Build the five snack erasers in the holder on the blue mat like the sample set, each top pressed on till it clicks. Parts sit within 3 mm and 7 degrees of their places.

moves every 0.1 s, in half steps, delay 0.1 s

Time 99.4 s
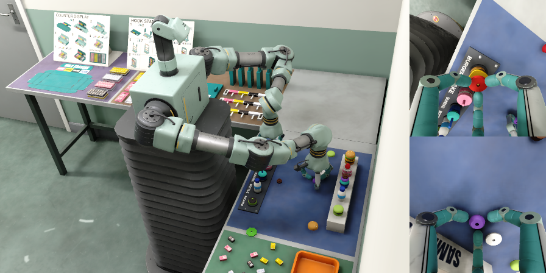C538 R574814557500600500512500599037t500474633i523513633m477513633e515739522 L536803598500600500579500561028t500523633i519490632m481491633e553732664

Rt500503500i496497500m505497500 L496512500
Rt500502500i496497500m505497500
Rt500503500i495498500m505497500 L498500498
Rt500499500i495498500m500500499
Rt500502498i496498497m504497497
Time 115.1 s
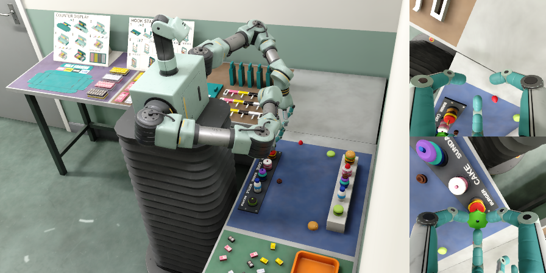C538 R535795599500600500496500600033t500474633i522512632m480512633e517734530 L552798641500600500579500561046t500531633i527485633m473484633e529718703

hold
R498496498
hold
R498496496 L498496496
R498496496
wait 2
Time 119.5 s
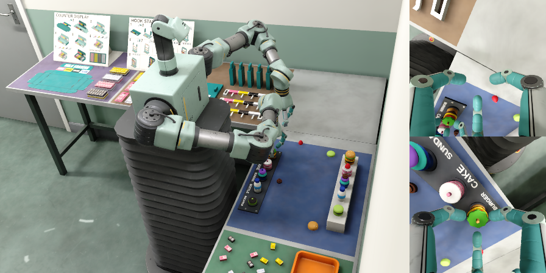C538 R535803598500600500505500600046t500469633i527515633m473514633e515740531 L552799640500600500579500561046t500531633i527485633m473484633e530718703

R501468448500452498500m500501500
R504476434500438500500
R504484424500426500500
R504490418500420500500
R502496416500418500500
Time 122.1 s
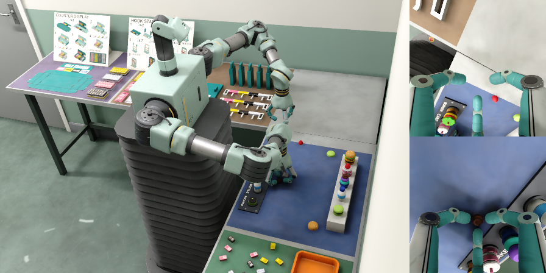C538 R539813562500600500407500538028t500478632i520511631m481511631e511732501 L552799640500600500579500561046t500531633i527485633m473484633e530718703

hold
hold
Rt500503500i497498500m503498501
Rt500505500i496498500
Ri495498500m504497500
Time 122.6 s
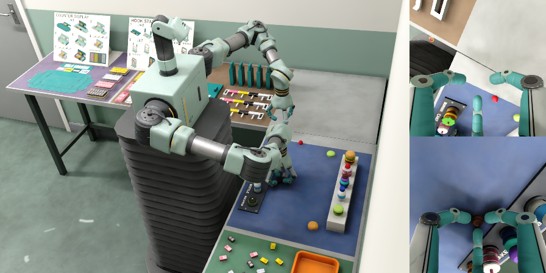C538 R539813562500600500407500538027t500479633i519511633m481511632e511732501 L552799640500600500579500561046t500531633i527485633m473484633e530718703

Rt500504500i496498500m505497500
Rt500504500i496497500
Ri496497500m505498500
Rt500499500i498499500m505497500
Rt500502498i496497497m504498497
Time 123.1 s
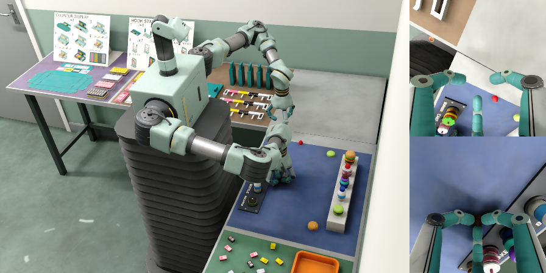C538 R539813562500600500407500538015t500485633i513508633m487507633e511732501 L552799640500600500579500561046t500531633i527485633m473484633e530718703

Rt500508494i489494491m510494491
Rt500510493i486493489m512493489
hold
hold
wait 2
R496488500 L502492494t500493500i496503500m505503500
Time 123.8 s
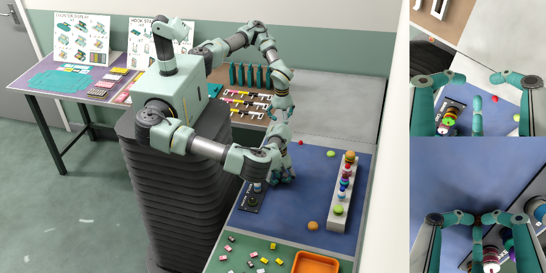C538 R539813562500600500407500538014t500484633i514508633m488507633e511732501 L552799640500600500579500561046t500531633i527485633m473484633e530718703

R496478500 L506488488t500491500
R496456500500502500500 L515486476t500494500i496502500
R492438500500510500500 L521490467t500496500i495502500m504503500
R484420504500528500500 L529494453t500500499i498501499m502502499
R472414507500548500500 L535498445t500496497i492504496m508505495
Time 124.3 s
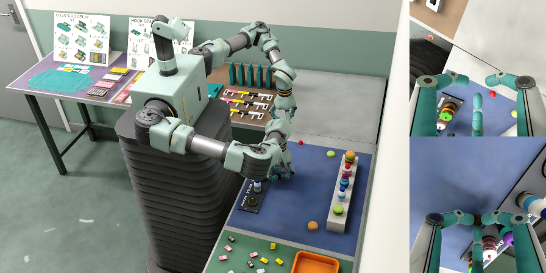C538 R538806562500600500409500541014t500484633i513508633m488507633e512728500 L556797636500600500579500561031t500523633i521488633m479488633e533718700

R460426513500568500500 L540502439t500500499i497502498m503502498
R452444513500580500500i486491489m513493489 L542506437t500495498i492505496m508504496
R450466515500584500500t500511493i484490487m515492487 L540512441t500500501i500500501m500500501
R454480513500582500500t500513492i483490485m516491486 L535516447t500501502i503498503m496498503
R460490513500572500500t500513491i482489484m517490485 L527522457t500503502
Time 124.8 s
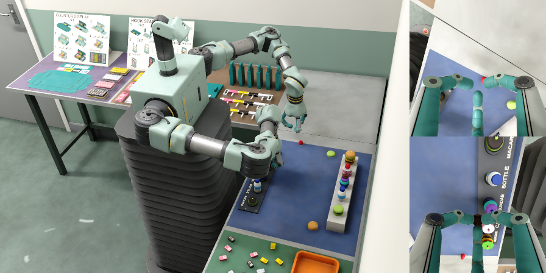C538 R529793565500600500443500582014t500484633i514508633m488507633e511724497 L565799623500600500579500561020t500520631i515491630m485492630e543721688

R466496511500562500500 L521526467m497498502
R470498509500550500500 L511528478
R476500505500540500500t500510494i486492489m513493490 L504524488
R482502504500526500500t500509494i487492489 L500518496
R490504502500514500500 L498510498
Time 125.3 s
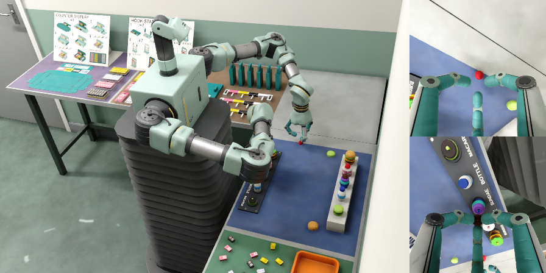C538 R523792567500600500482500598014t500484633i514508633m488507633e511729498 L569805617500600500579500561028t500522632i519489633m481489633e547725681

R494502500500506500500
hold
hold
hold
R500508500 L498508500
R502518500 L500520502
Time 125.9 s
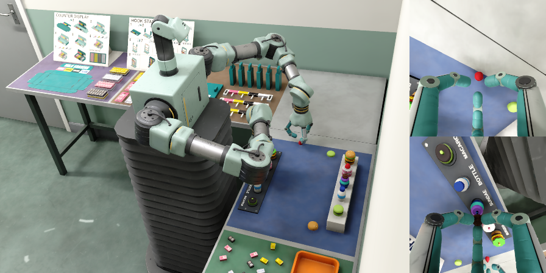C538 R522793567500600500486500599014t500484633i514508633m488507633e510731498 L569806617500600500579500561028t500522632i519489633m481489633e547726680

R502528500 L500532502e502512492
R500528498 L500532500
R498522498 L498524498
R496514498 L498516498
hold
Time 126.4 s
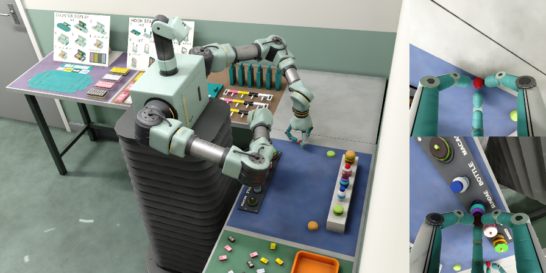C538 R523798567500600500486500599014t500484633i514508633m488507633e509734499 L569812617500600500579500561028t500522632i519489633m481489633e547728679

L496502500
hold
hold
R498500500t500514491i481488483m518490484 L498496500t500494500i496503500m504502500
R498504500t500517488i478486479m521488480
Ri478486478m521488479 Lt500495500i496503500m504503500
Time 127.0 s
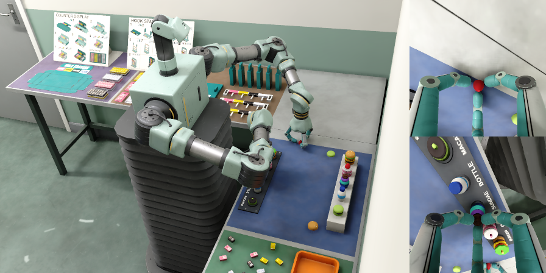C538 R523799567500600500486500599014t500484633i514508633m488507633e509735499 L569814617500600500579500561026t500521633i518489633m482490633e547729679

Lt500496500i495502500m504503500
R498504498t500519485i475485474m524486475 Lt500496500i495502500m504503500
R498508498t500521483i473484471m526485472 Lt500501500i495502500m501500500
R498514498t500523481i471483467m528484468 Lt500500499i499501499m501501499
R498518498 Lt500491494i488507490m513507490
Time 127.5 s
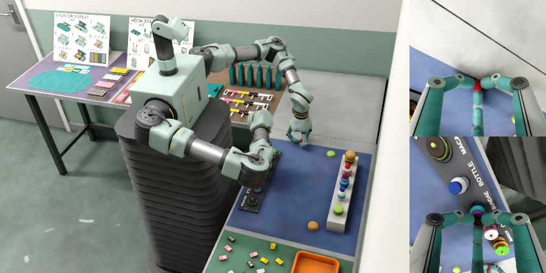C538 R523800567500600500486500599014t500484633i514508633m488507633e509735499 L569814617500600500579500561014t500515633i512493633m486492633e547729679

R498522498 Lt500484489i480512481m522512481
R498526498t500523481i471483469 Lt500483488i479512480m523512480
R498528500 Li479513480m523512479
R496530500
R496532500
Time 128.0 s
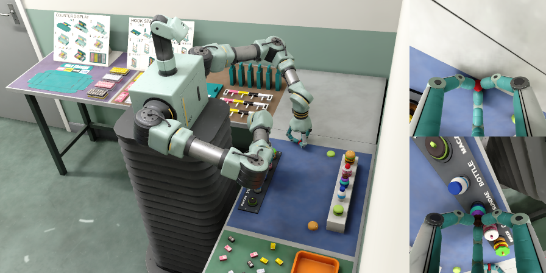C538 R523800567501600500486500599015t500484632i514508632m488507632e509736499 L569814617500600500579500561013t500514633i511493633m486493633e547729679

R496534498
hold
R496534498
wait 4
L502498500
hold
hold
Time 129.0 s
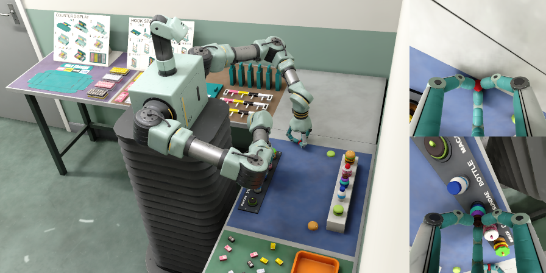C538 R523801567501600500486500599015t500484631i514508631m487507632e509736499 L569814618500600500579500561013t500514633i511493633m486493633e547729679

hold
R496524498
R496514498
R496504498
R496496498
R496492500 Lt500482486i478514479m525513477
R496490500 Lt500480483i476515475m527514473
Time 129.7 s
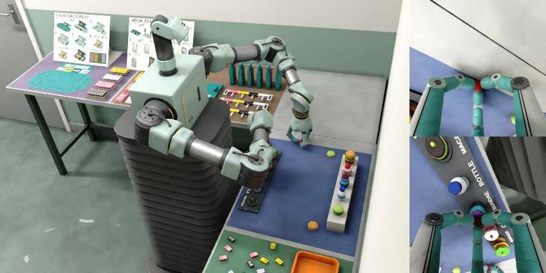C538 R523800567500600500486500599015t500484632i514508632m488507632e509736499 L570814618500600500579500561013t500514633i511493633m486493633e547729679

Rt500522483i472484471m527484471 Lt500478481i474516471m529515470
R498492500t500518486i475486476m524486476 Lt500479482i474516472
Rt500517488i477487479m522487479 Lt500482485i478515478m526513476
Lt500484487i480514481m524512479
Rt500517487
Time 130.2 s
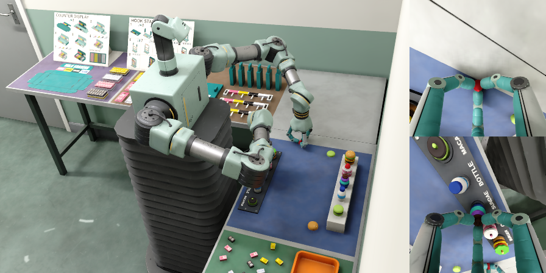C538 R523799567500600500486500599014t500485632i514508633m488507633e509735499 L570814618500600500579500561013t500514633i511492633m486492633e547729679

hold
R496504498
R496510498
hold
R498504500
Rt500519485i475485475m524486475
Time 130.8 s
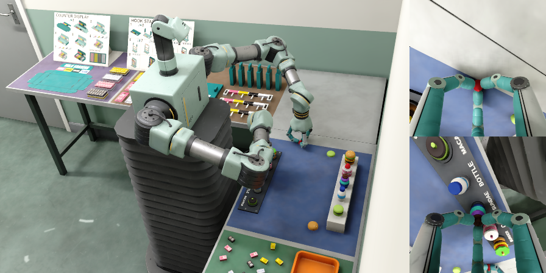C538 R523800567500600500486500599014t500485632i514508633m488507633e509736499 L569814618500600500579500561013t500514633i511493633m486492633e547729679

Rt500521483i473484471m526485471
Rt500523481i471483468m528483468
Rt500518486i476486477m523486477 Li481512483m523511481
Rt500506496i490494494m509495494 L498494498t500486489i483511485m521509483
R496500500t500499500i501500500m499500500 L498488498t500488490i485510487m519508485
Rt500498500i502501500m498501500 L498476498t500489491i486510488m518508486
R496498498t500496500i503502500m497502500 L494464498t500489492i487509489m517507487
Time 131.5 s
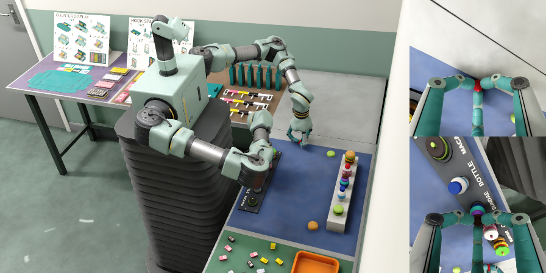C538 R523800567500600500486500599015t500484632i514508633m488507633e509736499 L569813617500600500579500561013t500514632i511492633m486492633e547728679

R498492498t500495500i504503500m496503500 L486452492i487509490m517507488
R498480496t500488501i510506500m489507500 L478444481t500490492i488509490m516506488
R502462490t500489501i510506500m489507500 L465444469t500490493m516506489
R511450476i507504500 L453448459t500491493
R527450449502498500500t500497500m496502500 L443460453i488508491
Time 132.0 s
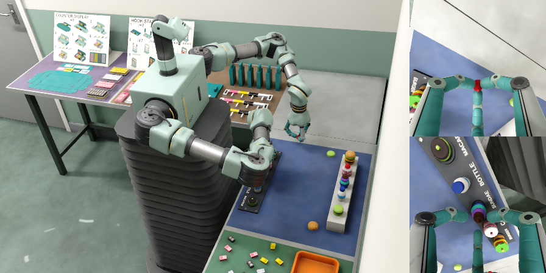C538 R523797566500600500486500599040t500471633i524514633m477514633e509734498 L566802614500600500579500561013t500514632i512492633m486492633e548724679

R544460419 L439468448i489508491
R561476390500496500500 L435476444m515506489
R569488374500496500500 L435480444
R576500366500494500500 L433486444
R576504366500494500500 L435490444e524504443
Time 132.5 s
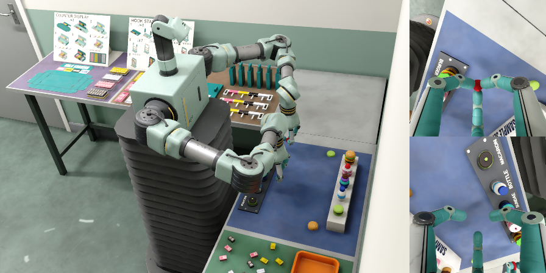C538 R535790546500600500484500599044t500469633i526515633m474515633e504726485 L552797602500600500579500561013t500514632i512492633m487492633e552723672

R576510366 L433492444e524506437
R573514368498496500500 L435492444
R571522374498496498500 L437494448
R565530384500494498500 L441496450
R553540403 L447498457
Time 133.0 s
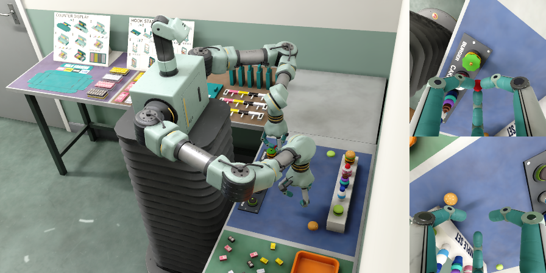C538 R552794516500600500480500598044t500469633i526515633m474515633e497723475 L539795590500600500579500561013t500514632i512492633m487492633e557725658

R540548423500496498500 L455500463
R527550451 L463500471
R515548472 L471502479
R506536490 L480502485
R500524498498500500500 L488502492
